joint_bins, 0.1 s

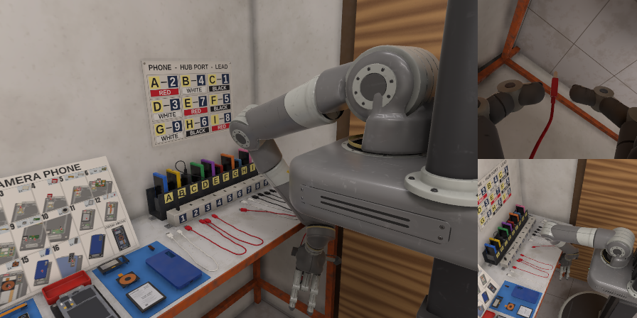R joints 7 102 -28 101 -9 -54 -83, 392 -272 536, 32 -16 -93, -46 83 -30, 28, tips 0 -27 158, 30 125 157, 0 24 160, -30 125 157. Torso joints 856. Base. Camera -108 535 1267, 68 -68 -27, -72 -70 -4

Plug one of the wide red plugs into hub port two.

128 128 128 128 128 128 128 46 128 128 128 128 128 128 128 128 128 128 128 128 128 128 128 128
